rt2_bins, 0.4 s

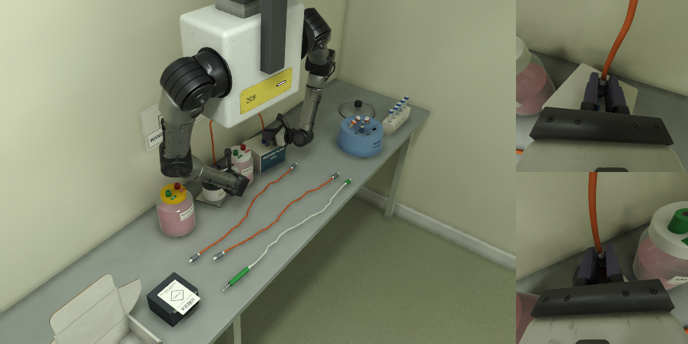R -252 84 931, -94 24 -25, 25 97 0, 15. L -261 384 947, -93 -27 -24, -27 96 0, 15. Base. Camera 863 -844 2086, -54 56 -63, 72 69 1

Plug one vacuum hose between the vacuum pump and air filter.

0 128 128 121 128 128 128 255 128 128 120 128 128 128 255 128 128 128
